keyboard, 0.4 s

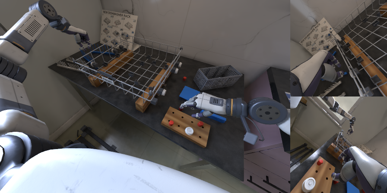R 193 393 224, -34 91 22, -82 -40 41, 33, tips 15 14 124, 15 80 125, 6 43 74, -10 40 66, -21 39 60. L -374 312 639, 0 100 0, -52 0 -86, 5, tips 15 -32 125, 15 -61 126, 6 -44 74, -10 -40 66, -22 -39 60. Base. Camera 511, 0 79 62, 100 0 0

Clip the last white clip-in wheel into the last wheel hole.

R> d6 r1 s15 i10 q12 l6
